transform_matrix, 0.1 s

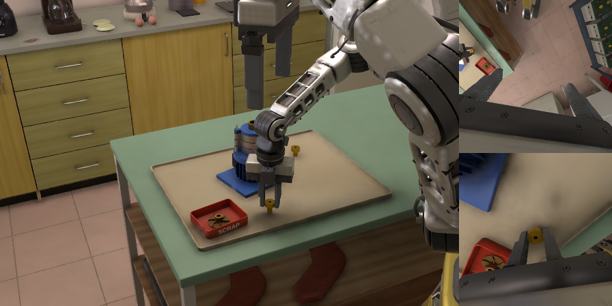R 452 -170 41, 0 0 -100, -99 -17 0, 26. L 321 244 529, 0 0 -100, 0 100 0, 110. Base. Camera 110 899 804, 34 -81 -49, -93 -37 -3
right matrix: 0.167 -0.986 -0.001 0.452 -0.986 -0.167 0.002 -0.170 -0.002 0.001 -1.000 0.041; gripper: 0.026
left matrix: -1.000 -0.001 -0.001 0.321 -0.001 1.000 -0.001 0.244 0.001 -0.001 -1.000 0.529; gripper: 0.110
base: 0.000 0.000 0.000

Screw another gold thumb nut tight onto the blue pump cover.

right matrix: 0.295 -0.956 -0.002 0.452 -0.956 -0.295 0.002 -0.170 -0.002 0.001 -1.000 0.079; gripper: 0.016
left matrix: -1.000 -0.001 0.000 0.321 -0.001 1.000 -0.001 0.244 0.000 -0.001 -1.000 0.530
